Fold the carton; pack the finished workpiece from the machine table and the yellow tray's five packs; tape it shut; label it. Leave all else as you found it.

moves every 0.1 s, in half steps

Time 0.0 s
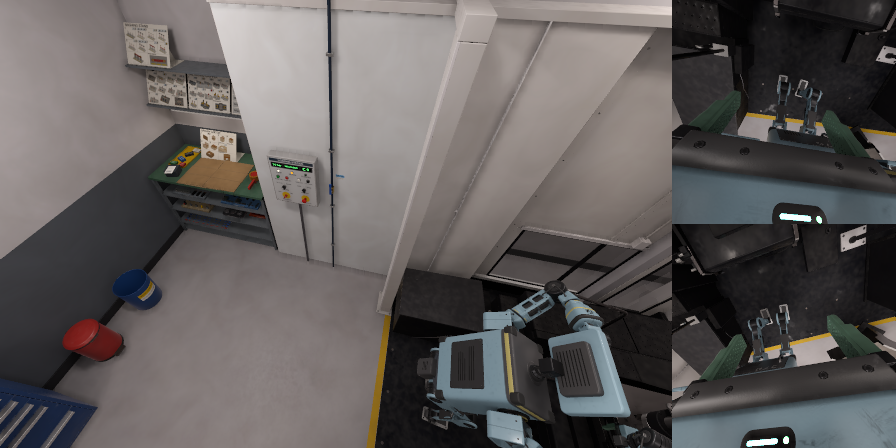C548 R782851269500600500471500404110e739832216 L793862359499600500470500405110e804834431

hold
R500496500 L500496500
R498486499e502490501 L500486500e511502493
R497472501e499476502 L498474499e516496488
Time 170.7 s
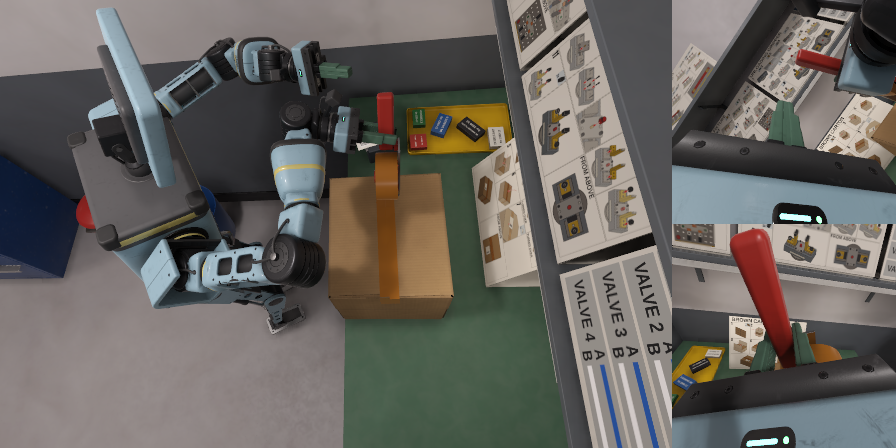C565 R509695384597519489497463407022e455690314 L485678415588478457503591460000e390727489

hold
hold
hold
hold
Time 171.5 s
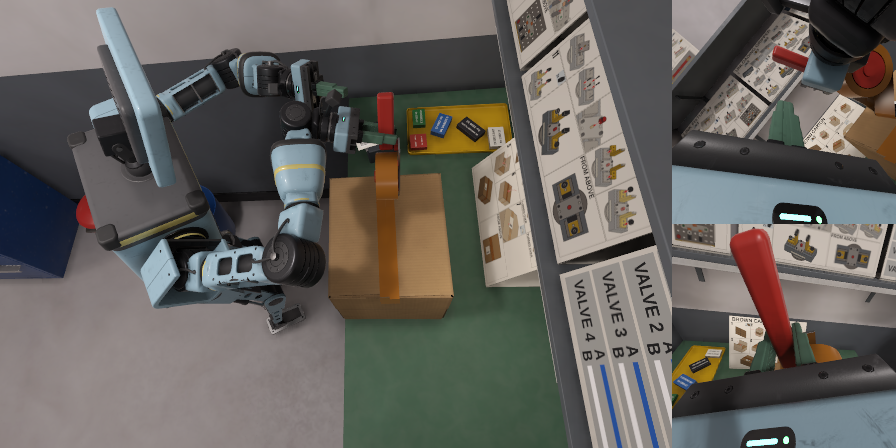C565 R509695385598519489497462407022e455691314 L481689412587481454494588453000e390739488

L454584455484512516500
L451582453484512516500
L449578452484510516500
L448578449484510516500
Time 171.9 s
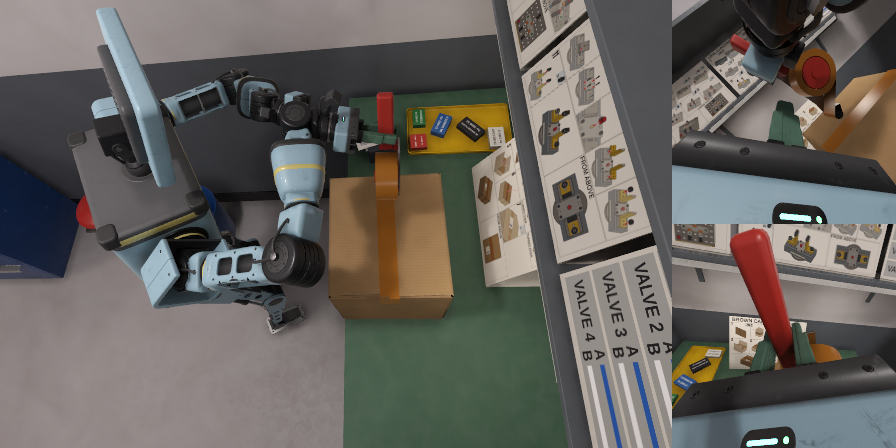C565 R509695385598519489497462407022e455690314 L470708401585486449478579442000e388756485

L449580448484510516500
L454580448484510516500
L465582452485508519500
L479582456485508522500
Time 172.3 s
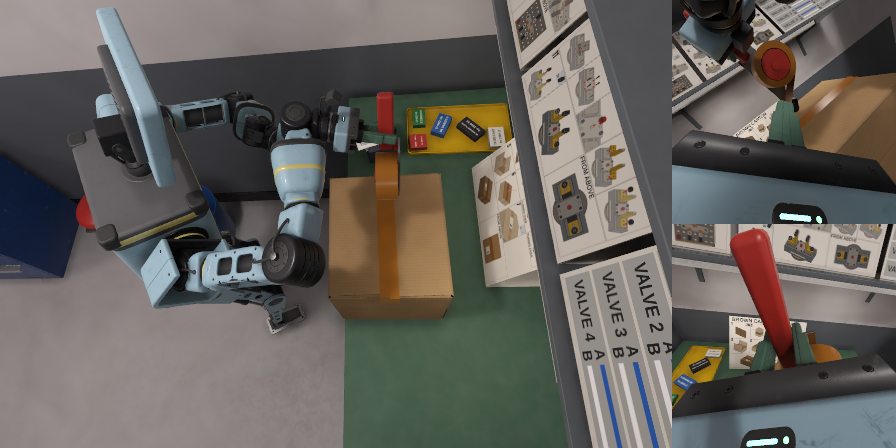C565 R509695385598519489497462407022e455690314 L460726390583491444464567435000e384773478

R498498499 L500582463486506524500
R499498497 L523578476489502524500
R499498495 L545570489491500523500
R497498494498502499500 L557558498492498521500
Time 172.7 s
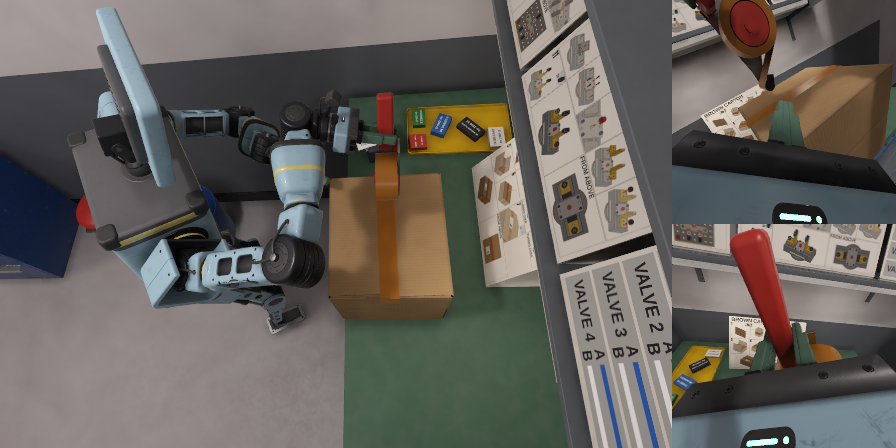C565 R509695385598519489497462407022e455691314 L463741385582499443453555431000e382781472

R499498495 L538532501496498514500
L512510503
hold
hold
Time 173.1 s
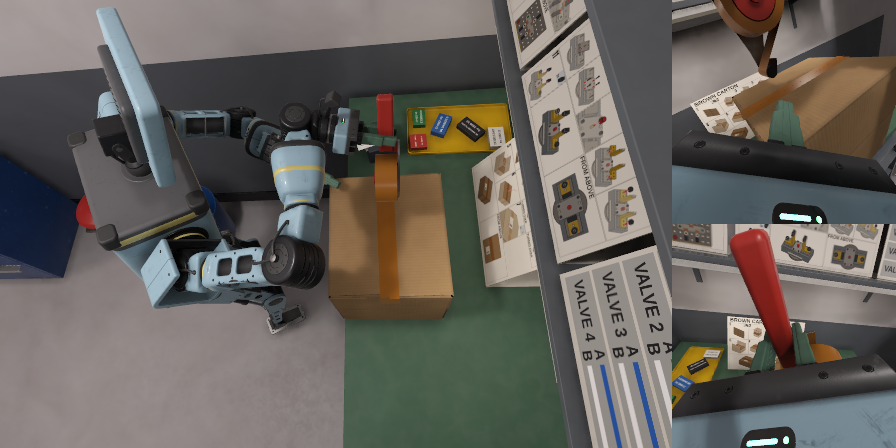C565 R509695384598519489496462407022e455690313 L470746385582504444449550430000e383780471

hold
hold
R495524501497500501500e496492500 L497522494
R489546503496500500500e497494501 L495540488e484524491
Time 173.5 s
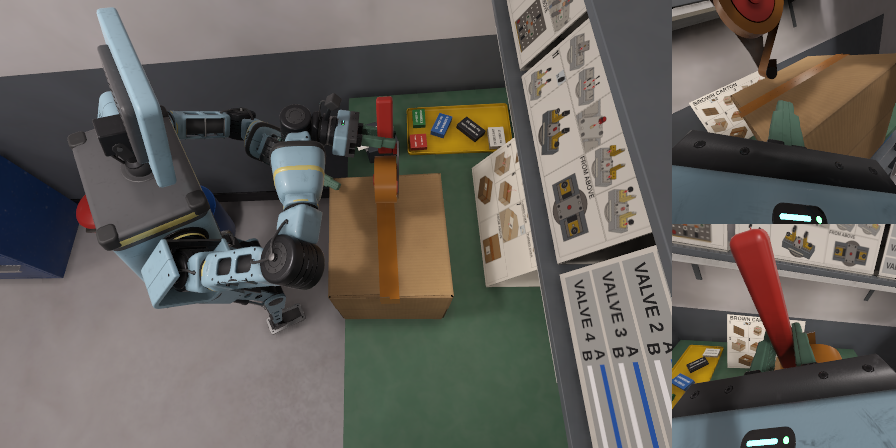C565 R508699384597519488497462408022e455690313 L469750384582505444449550430000e382781470

R491550508494500499500e502502508 L495540488e483524490
R494538515493500500500e498494515 L495524493e488516493
R498536524492500502500e496488528 L496518495e491512495
R498526531490500501500e498490536 L499516497e495508497
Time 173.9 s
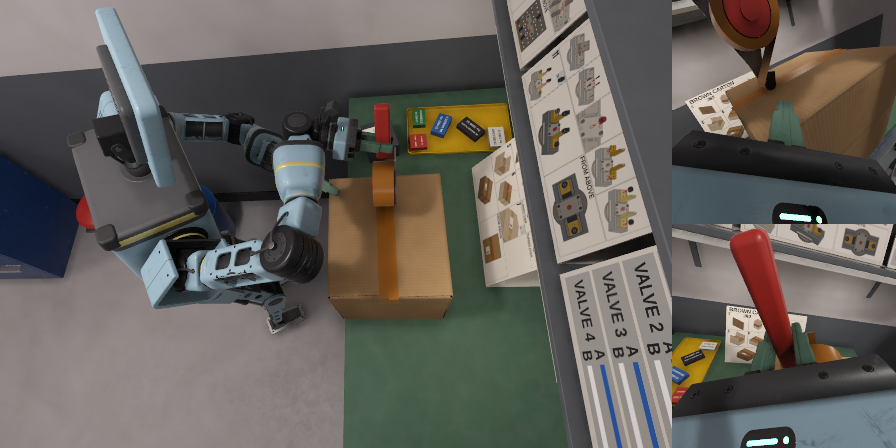C565 R507707387597519488497458409022e455689317 L468753382583503444450550429000e380785469

R499518541490500501500e501494547 Le497504498
R503520550490500501500e503500555 L500516500
R504518558492500502500e502502561
R504514562492500502500
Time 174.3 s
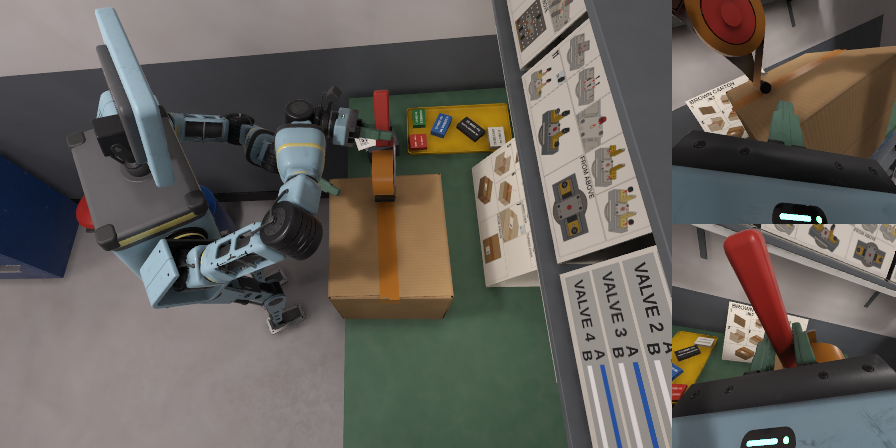C565 R507710399598517485496448415023e454688329 L469753382583502444450550429000e380785468

R503512564494498503500
R504510562494498503500
R504512558492500502500
R502512557489500503500
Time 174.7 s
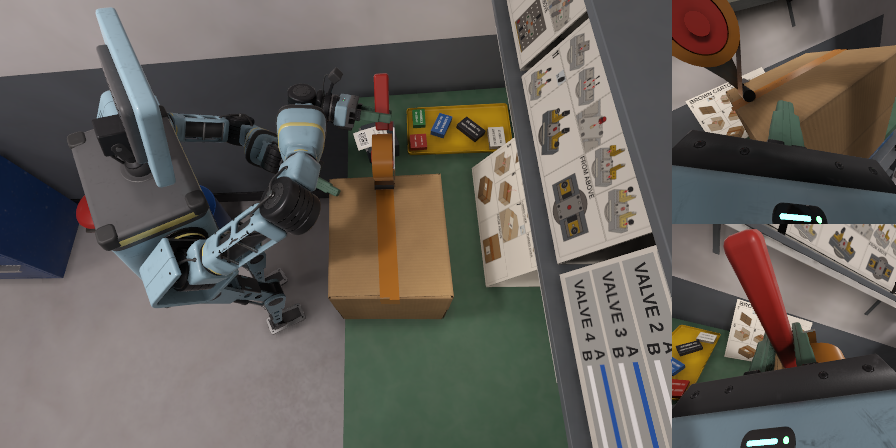C565 R507712412597516484497440420022e453688343 L469753382583502444450550429000e380786468

R502514557487500502500
R503514555487500502500
R503514550486498501500
R503514548486498501500
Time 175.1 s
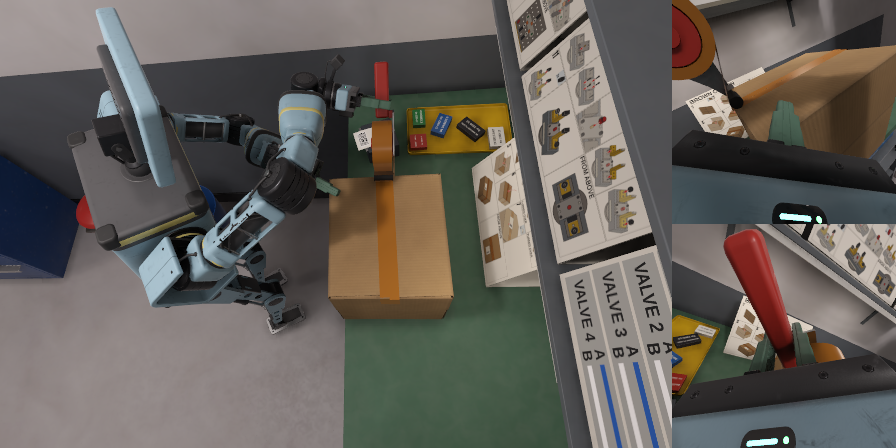C565 R508715422597515482497432427022e450691356 L469753382583502444450550429000e380786468

R502516545486500501500
R501520542483500502500
R501522538483500502500
R502520533484500500500
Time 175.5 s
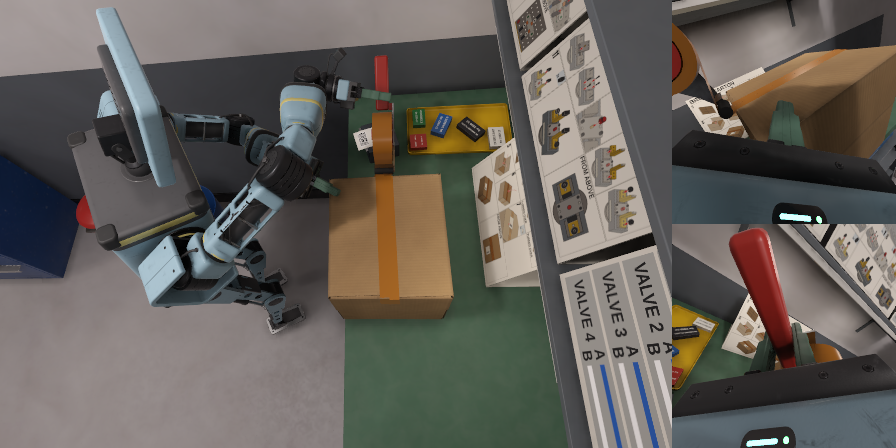C565 R508720432597514481498423436022e447695367 L469753382583502444450550429000e380786468

R501522526484500500500
R501522519484500500500
R500522504487500499500
R500520493490500501500
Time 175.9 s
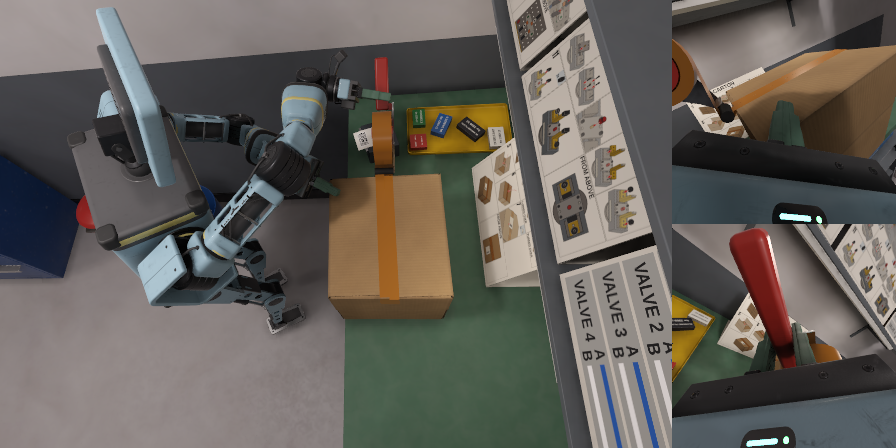C565 R508725435597512479498417444022e445699372 L469753382583502444450550429000e380786468

R500514484493500500500
R500510479
R501506482
R502500489
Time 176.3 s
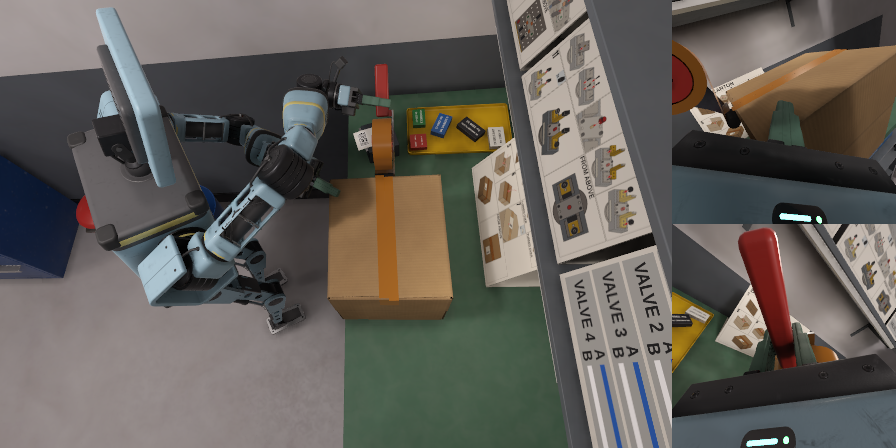C565 R508727432597512480498417444023e447699370 L468753382582502443450550429000e380786468

R500498496493500500500
hold
R502500497
R502506497491502499500
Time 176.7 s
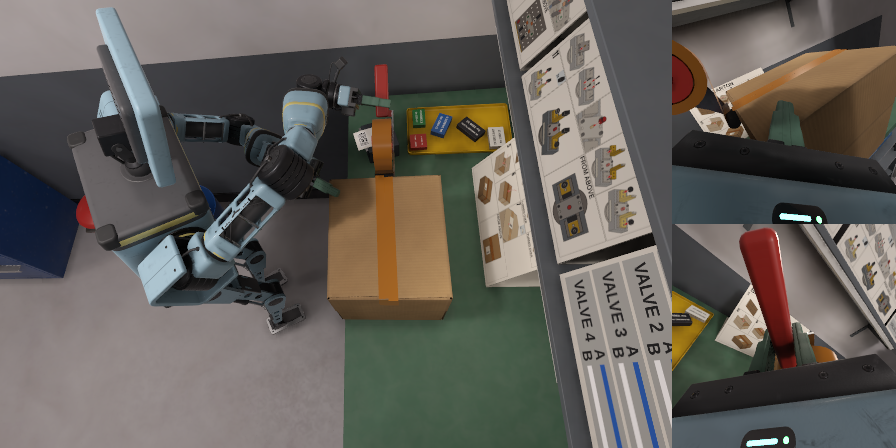C565 R508727432597512480499417444023e447699369 L468753382582502443450550429000e380786468

R502514497488502500500
R502518497
R502518497491500499500
R500518496
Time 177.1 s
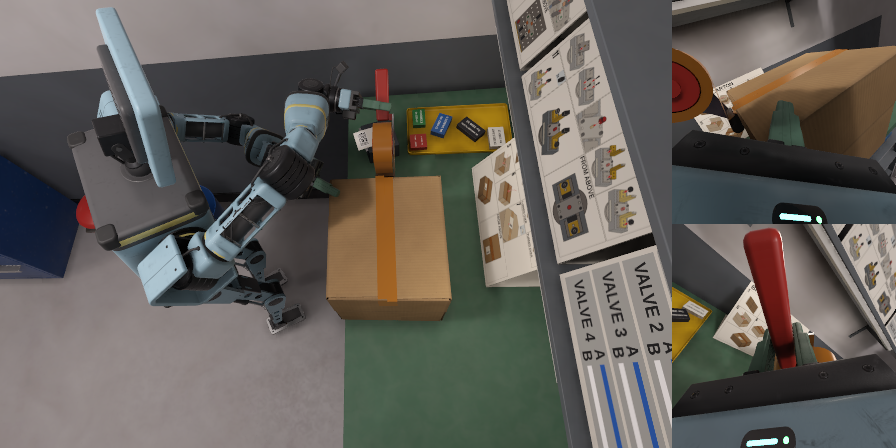C565 R508731432597511480499415447024e447700370 L468753382582502443450550429000e380786468

R500518496
hold
R502504497
hold
hold
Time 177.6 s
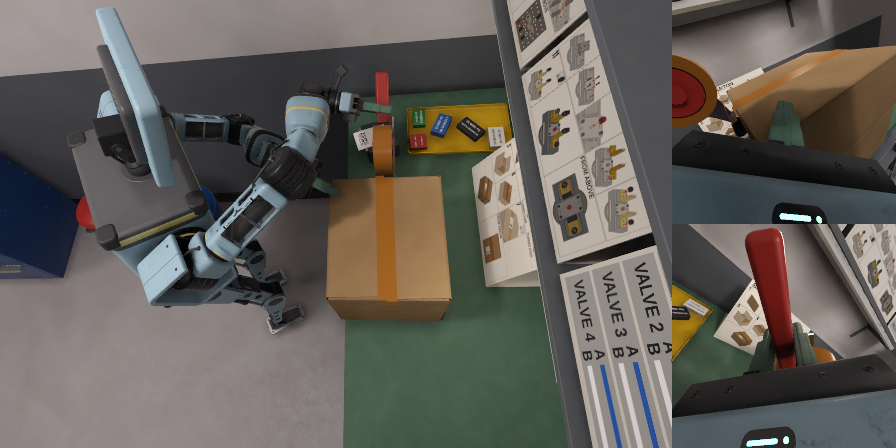C565 R508733432597511480499415447024e447702370 L468753382582502443450550429000e380786468

R500506496
R500512496
R502514497
R502514497
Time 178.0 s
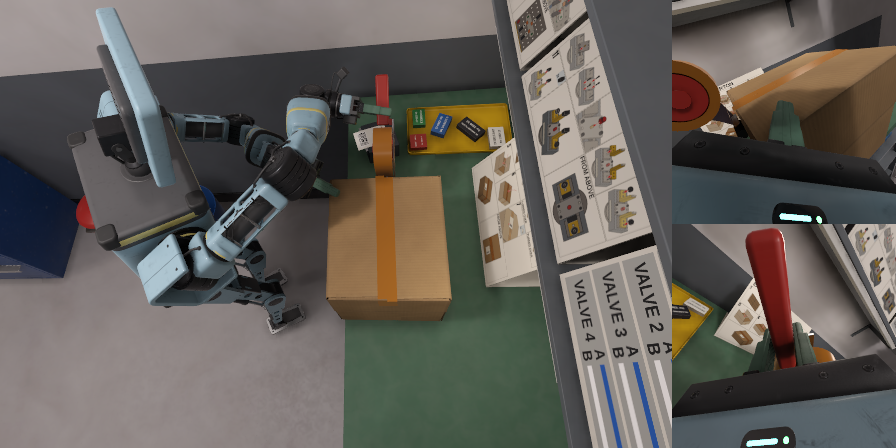C565 R508735432597511480498415447024e448703370 L468753382582502443450550429000e380786468

R500516496
R499514497
R501508498
hold
